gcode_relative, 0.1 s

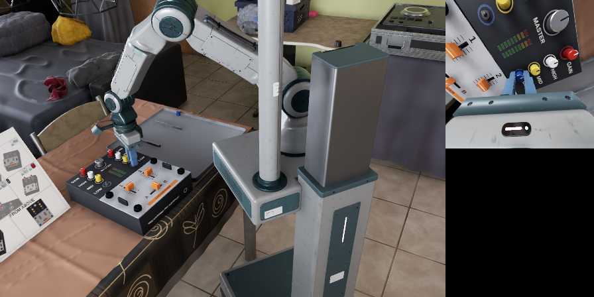R 317 447 95, 1 1 -100, 97 23 1, 16. Base. Camera -800 528 842, 78 -28 -56, -37 -93 -6

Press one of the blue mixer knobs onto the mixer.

G91 G1 X0.0 Y0.0 Z0.0 A0.0 B0.0 C0.0 S31.4
